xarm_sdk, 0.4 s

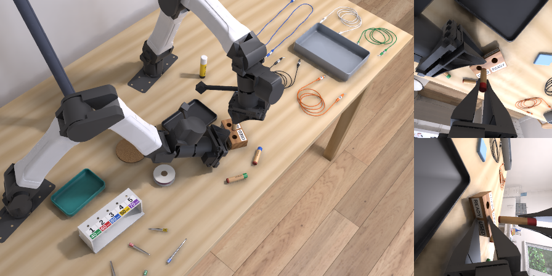R 390 189 24, 53 74 -41, 25 33 91, 23. L 409 203 95, 18 3 -98, -14 99 0, 13. Camera 718 -614 1159, -26 54 -80, 85 52 7
right.set_servo_cartesian([389.7, 189.0, 24.3, 114.3, -0.7, 144.2])
right.set_gripper_position(260)
left.set_servo_cartesian([408.7, 202.7, 94.9, 179.8, 10.4, -172.1])
left.set_gripper_position(145)

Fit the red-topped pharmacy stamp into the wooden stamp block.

right.set_servo_cartesian([389.8, 189.2, 24.2, 114.3, -0.7, 144.1])
right.set_gripper_position(258)
left.set_servo_cartesian([381.4, 221.8, 90.8, 180.1, 10.1, -172.1])
left.set_gripper_position(32)
